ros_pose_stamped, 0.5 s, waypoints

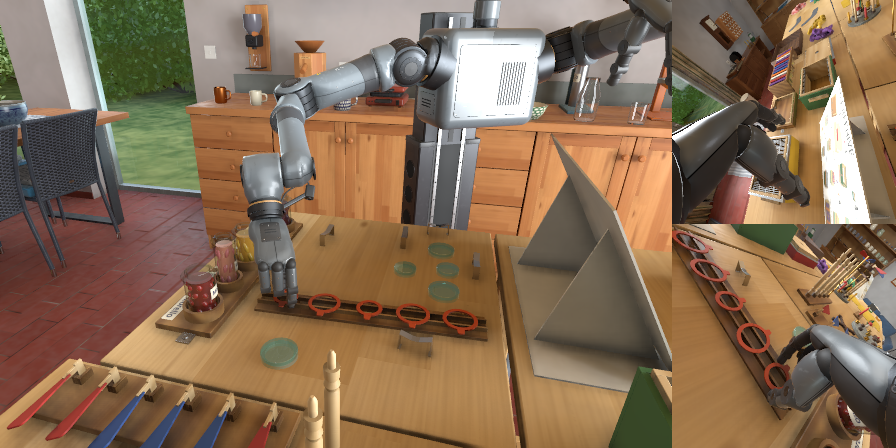R 483 -606 25, 0 0 -100, 100 -1 0, 26, tips 17 15 124, 26 71 125, 6 43 74, -13 40 66. L 589 -44 384, 0 0 -100, -100 0 0, 96, tips 17 13 122, 29 -106 123, 6 -107 125, -18 -107 121. Base. Camera 1136 -673 458, -88 22 -41, 25 97 0
right_pose: {position: {x: 0.4826, y: -0.6056, z: 0.0254}, orientation: {x: 0.712, y: 0.702, z: 0.001, w: 0.000}}
right_gripper: {position: 0.0264}
right_thumb: {thumb_x: 0.0170, thumb_y: 0.0145, thumb_z: 0.1237}
right_index: {index_x: 0.0257, index_y: 0.0714, index_z: 0.1250}
right_middle: {middle_x: 0.0056, middle_y: 0.0435, middle_z: 0.0740}
right_ring: {ring_x: -0.0131, ring_y: 0.0403, ring_z: 0.0661}
left_pose: {position: {x: 0.5886, y: -0.0442, z: 0.3842}, orientation: {x: -0.707, y: 0.707, z: 0.000, w: 0.000}}
left_gripper: {position: 0.0960}
left_thumb: {thumb_x: 0.0169, thumb_y: 0.0126, thumb_z: 0.1220}
left_index: {index_x: 0.0291, index_y: -0.1060, index_z: 0.1235}
left_middle: {middle_x: 0.0056, middle_y: -0.1069, middle_z: 0.1246}
left_ring: {ring_x: -0.0180, ring_y: -0.1070, ring_z: 0.1210}
base: {forward: 0.0000, left: 0.0000, turn_left: 0.000}

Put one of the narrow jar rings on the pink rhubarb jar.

right_pose: {position: {x: 0.4787, y: -0.6120, z: 0.0868}, orientation: {x: 0.704, y: 0.710, z: 0.001, w: 0.000}}
right_gripper: {position: 0.0222}
right_thumb: {thumb_x: 0.0170, thumb_y: 0.0167, thumb_z: 0.1237}
right_index: {index_x: 0.0257, index_y: 0.0692, index_z: 0.1250}
right_middle: {middle_x: 0.0056, middle_y: 0.0434, middle_z: 0.0734}
right_ring: {ring_x: -0.0131, ring_y: 0.0403, ring_z: 0.0654}
left_pose: {position: {x: 0.5886, y: -0.0444, z: 0.3842}, orientation: {x: -0.707, y: 0.707, z: 0.000, w: 0.000}}
